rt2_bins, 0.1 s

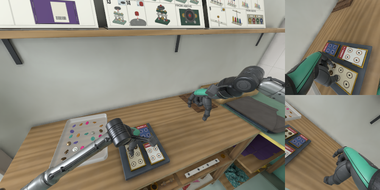R 490 -288 201, 0 -1 -100, 97 26 0, 49, tips 15 3 125, 15 91 125, 6 43 74, -10 40 66, -22 39 60. L 436 -8 50, -11 3 -99, -93 34 11, 17, tips 15 -24 124, 15 -68 125, 6 -44 74, -10 -40 66, -22 -39 59. Base. Head -6 26. Camera 144 -9 522, 83 -9 -54, -10 -99 1

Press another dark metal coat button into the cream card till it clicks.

0 128 128 128 128 128 128 123 128 128 128 128 128 128 128 128 128 128 128 128 128 128 128 128 128 130 128 128 128 220 128 126 128 128 130 128 128 128 128 128 128 128 128 128 128 128 128 128 128 128
